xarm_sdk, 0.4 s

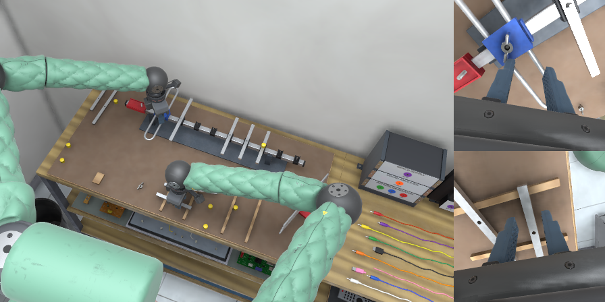R 545 168 57, 0 0 -100, -99 -13 0, 32. L 761 403 143, 0 0 -100, -57 -82 0, 38. Camera 48 -202 1455, 47 21 -86, 50 -86 7
right.set_servo_cartesian([545.5, 167.7, 56.6, -179.9, 0.0, -82.6])
right.set_gripper_position(247)
left.set_servo_cartesian([761.1, 402.7, 142.5, -179.9, -0.1, -34.9])
left.set_gripper_position(290)

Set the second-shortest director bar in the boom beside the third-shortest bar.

right.set_servo_cartesian([545.9, 167.1, 54.5, -179.9, 0.1, -82.6])
left.set_servo_cartesian([764.3, 407.2, 142.5, -179.8, 0.1, -34.8])
left.set_gripper_position(292)
